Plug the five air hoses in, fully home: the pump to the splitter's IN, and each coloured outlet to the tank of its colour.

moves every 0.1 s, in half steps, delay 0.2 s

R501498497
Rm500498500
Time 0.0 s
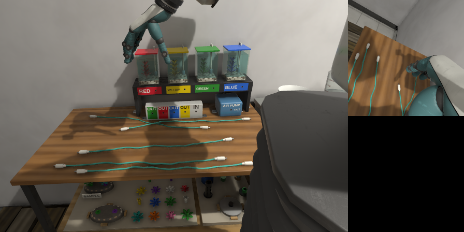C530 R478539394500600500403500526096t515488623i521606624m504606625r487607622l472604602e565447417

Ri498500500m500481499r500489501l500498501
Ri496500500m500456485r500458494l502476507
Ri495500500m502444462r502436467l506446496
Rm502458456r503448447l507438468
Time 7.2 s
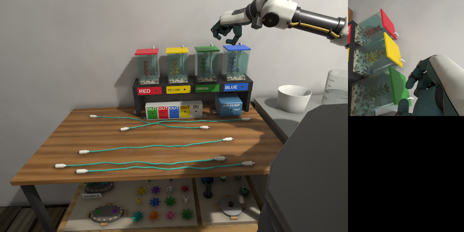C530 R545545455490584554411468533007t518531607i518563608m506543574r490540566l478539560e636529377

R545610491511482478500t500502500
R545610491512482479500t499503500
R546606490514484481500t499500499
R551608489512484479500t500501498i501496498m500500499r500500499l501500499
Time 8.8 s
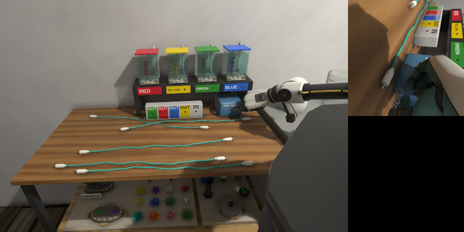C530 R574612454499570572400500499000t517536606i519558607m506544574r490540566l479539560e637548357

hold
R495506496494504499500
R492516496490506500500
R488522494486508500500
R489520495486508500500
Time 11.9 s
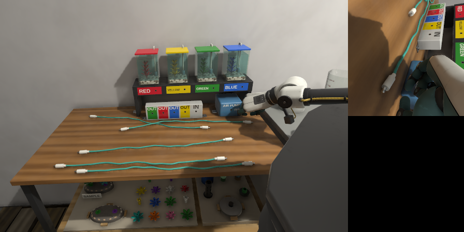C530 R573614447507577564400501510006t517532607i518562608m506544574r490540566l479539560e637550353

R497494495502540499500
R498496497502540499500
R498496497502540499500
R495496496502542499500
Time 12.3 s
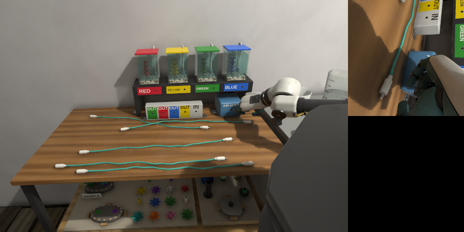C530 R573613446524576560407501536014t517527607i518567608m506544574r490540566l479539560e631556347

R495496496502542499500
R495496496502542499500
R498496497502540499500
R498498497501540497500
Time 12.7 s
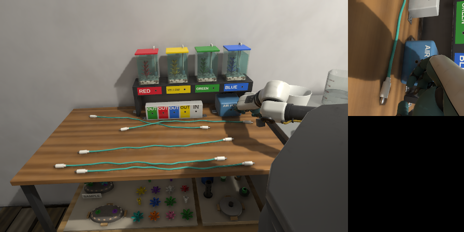C530 R573613445540576551421501561014t517527607i518567608m506544574r490540566l479539560e622562344

R498498497501540497500
R497498495502540499500
R497496495502542499500
R497498495500542500500
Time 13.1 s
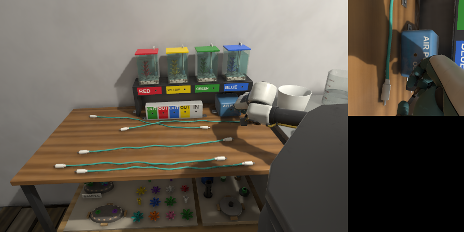C530 R574613444555575537443501582014t517527607i518567608m506544574r490540566l479539560e609566343

R498498497500540500500
R499498496501540497500
R497498495501540497500
R497498495502540499500
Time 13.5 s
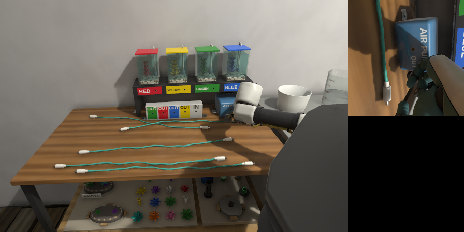C530 R574613442563575520469501595014t517527607i518567608m506544574r490540566l479539560e598567346

R497498495500540500500
R499498496500540500500
R498498497500540500500
R499500496502540499500
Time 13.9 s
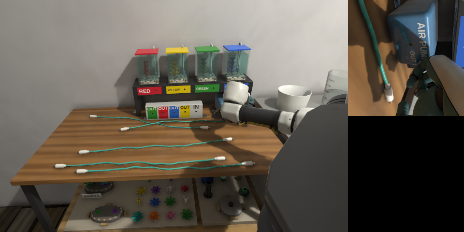C530 R573613441566575504493501600014t517527607i518567608m506544574r490540566l479539560e590566349

R498502497501538497500
R499504496501534497500
R499502496500522500500
hold
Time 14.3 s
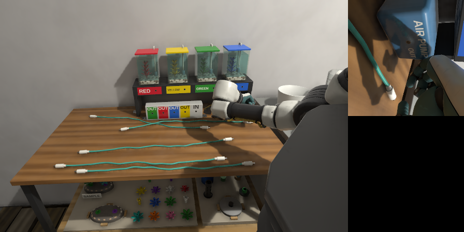C530 R573614440566574487520500598014t517527607i518567608m506544574r490540566l479539560e580562355

R501498497
hold
hold
R496510498
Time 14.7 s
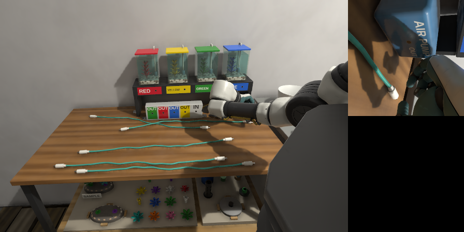C530 R573615440565574482526500596014t517527607i518567608m506544574r490540566l479539560e577561357

R492524496
R494528495
R498522497
R501514497
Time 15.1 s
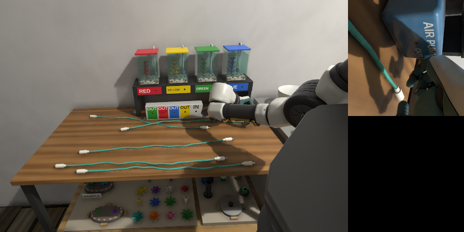C530 R572618439565574482526500596014t517527607i518567608m506544574r490540566l479539560e575560358

R499508498
R501504497
Rt501500500
hold
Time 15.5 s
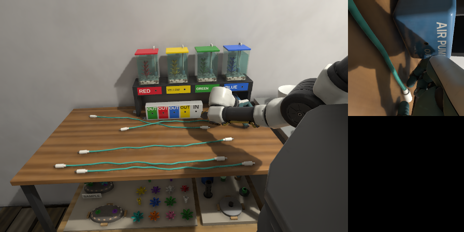C530 R572621439565574482526500596014t516527606i517567607m506544574r490540566l479539560e574559358

Rt501505500i500496501
hold
Ri500496500
Ri501495500
Ri501495500
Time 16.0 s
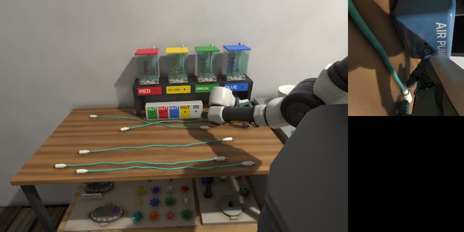C530 R572621440564574483526500596010t517530606i517566608m506544574r490540566l479539560e574559359

Rt501501500
Rt500497500i500495500
hold
Ri500495500
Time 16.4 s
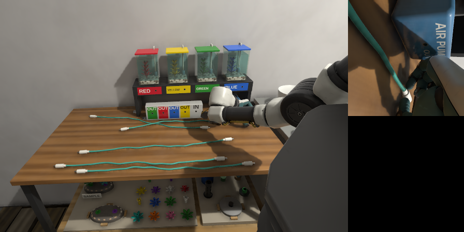C530 R572621440565574483526499596006t517532606i518562608m506544574r490540566l479539560e574559359

hold
Ri501495500
Ri501495500
Rt501501500i500499500
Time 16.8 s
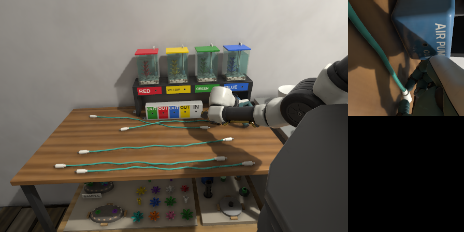C530 R572621440565574483526499596007t517529606i518559608m506544574r490540566l479539560e574559359

Rt501504499i500498499m500500498r500500498l500500499
Rt501507498i501496498m500500497r500500497l500500497
Ri501495498m500500497
Rt501505498i501494498m500500497r500500497l501500497
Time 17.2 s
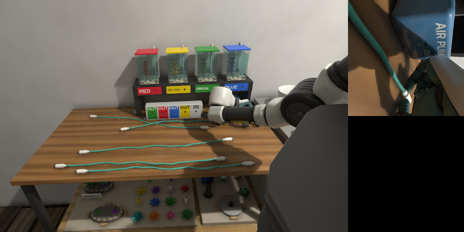C530 R572621440564574483526499596004t517531606i519558607m506544573r490540565l479539559e574559359

R500496493m500500497r500500497l501501498
R501488494m500500497l501501498
R501480494m500500497r500500497l500500498
R501472497t500502499i501495498m500500497l500500498
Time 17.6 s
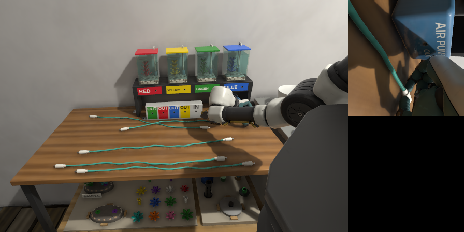C530 R572620439564574482526500597002t518534606i518557608m507544569r490540561l479540555e574560358

R499472498t499500499i500496498m500500497r500501497l500500498
R501472497r500501499l500501499
R501482497r500502499
R501490497i501497499m500500501r500501500
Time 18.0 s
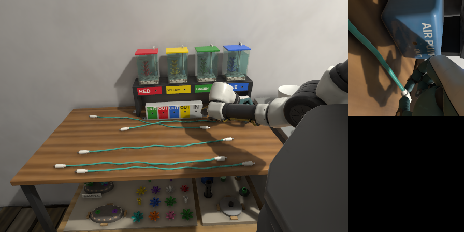C530 R572615439564574482526500597003t518533606i518557608m507544566r490541559l479540553e576560357

hold
hold
hold
hold
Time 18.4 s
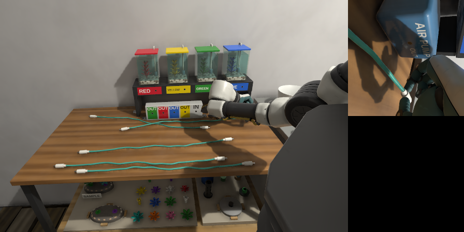C530 R572615439565574482526500597003t517533606i519557608m507544566r490542559l478541553e576560357

R501496497
hold
hold
hold
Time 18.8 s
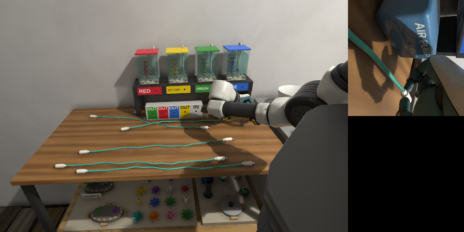C530 R572615439565574482526500597003t517533606i519557608m507544566r490542559l478541553e576560357

R489480495500494500500t501504498i501495497r500500501l500500501
R478468493500486500500t501507497i501492495m500500499r499500500
R467466491501474502500m500501498r499501499l500500499
R463474489498466501500t500508496i501490494r500501498
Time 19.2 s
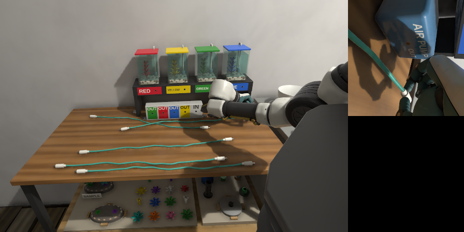C530 R571613439565574484524500597002t518533606i519557608m507544566r490542559l478541553e576561357

R459482490498462501500i502490495m500501498r500501498l500501498
R456486489498460501500t500508496m500500498r500501498
R454490490499460503500
R453490491499460503500
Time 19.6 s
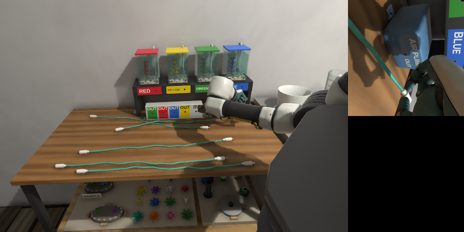C530 R563608438566575501497501600003t518533607i519557608m507545564r490543557l478542552e579565349

R453494491498460501500
R453494491498460501500
R455496492499460503500
R454496493499462503500
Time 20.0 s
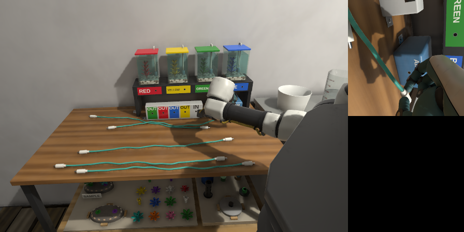C530 R553608437563576518470502595002t518533607i519557608m507545563r490543556l478542552e580567344

R453498491499460503500
R452498494499460503500
R452500494499460503500
R452500494497460502500
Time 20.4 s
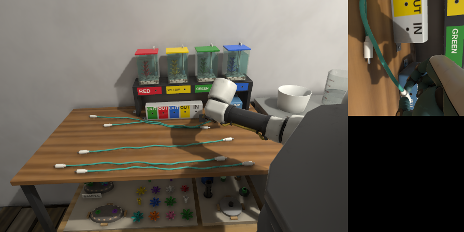C530 R545607437556577532448502586002t518533607i519556608m507545563r490543556l478542552e581568340

R452500494497460502500
R453500496499460503500
R452502497499460503500
R453502499499462503500
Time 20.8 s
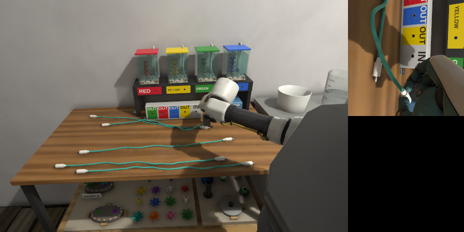C530 R535608437544578544427503568002t518533607i519556608m507545563r490543556l478542552e581569338

R453500499498462501500
R454502500498460501500t501509495i502489493l501500499
R453502503497460502500t500508495i501490494
R455506505497460502500t500509495i501489493
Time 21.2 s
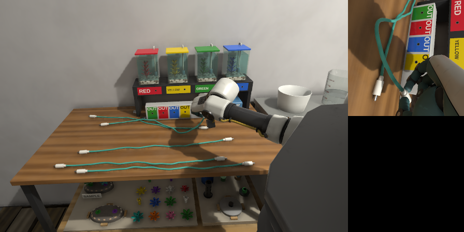C530 R523609437528579555410502543002t518533607i519556608m507545563r490543556l478542551e580568339

R456506506498460504500t501511494i502488492
R456506511499460503500t500509495i502489493r500500499
R458506517499460503500t501511494i503488492
R460506523498462501500t500513493i503486491
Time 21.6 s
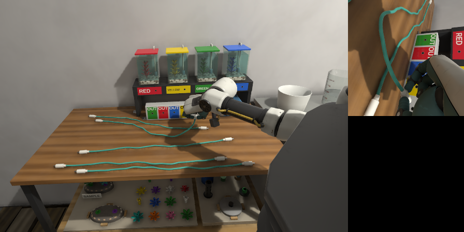C530 R514611439511580559401501517002t518533607i518556608m507545563r490543556l478542551e579567344

R470506528498474501500t501515491i504484489
R482504530t501517490i504483488
R492502520t501516490
Rt500512493i503487492m500501499
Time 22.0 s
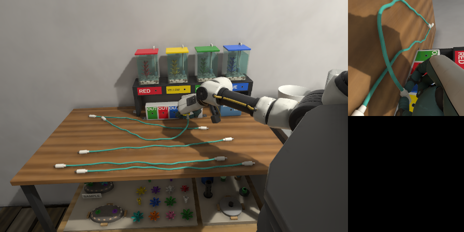C530 R507613444500580560400501499002t518533607i518556608m507545563r490543556l478542550e576563351

R501496497t500508495i502490494
hold
hold
hold
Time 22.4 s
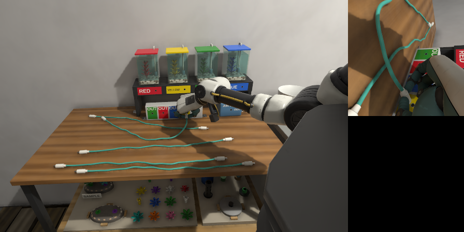C530 R507613446499580560400500499003t518533607i518556608m507546562r490543556l478542550e574562354

R495496506
R490496514
R493494517
R499496516
R501496512
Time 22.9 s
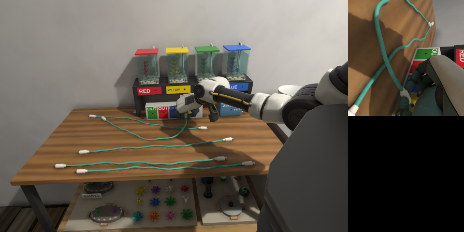C530 R506613447499580560400500499003t518533607i518556608m507546562r490543555l478542550e573561355

R500496507
R499494503
Rt499510494i503488493m500499501
Rt499512493i503487491
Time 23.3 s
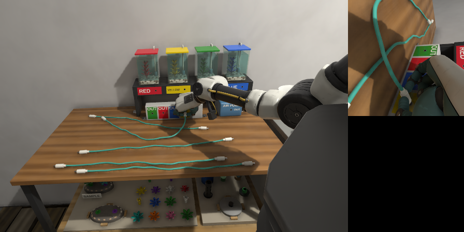C530 R505613450499580559400500499003t519533607i518556608m507546562r490543555l478542550e571559357

Rt499514492i503485490
Rt500516491i504484489
Rt501523485i505478483
Rt501525483i505477481
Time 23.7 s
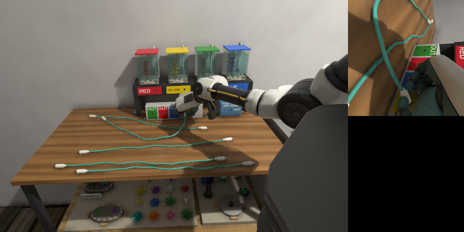C530 R505613450499580559400500499003t519533607i519556608m507545563r490543555l478542550e571559358

R499496503500496500500t501526482i506475481
R502494506503492501500
R502494511506488501500
R504494512506486501500
